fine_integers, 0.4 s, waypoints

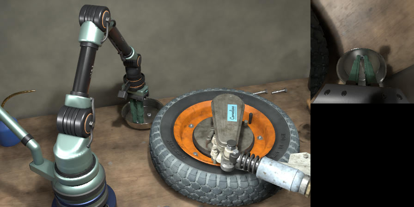R 388 109 28, 0 0 -100, -8 100 0, 12. Camera -546 -686 971, 64 49 -58, 58 -82 -6
38840,10868,2845,-1257,31381,4,1230

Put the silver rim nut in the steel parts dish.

38845,10864,3137,-1258,31383,3,2730
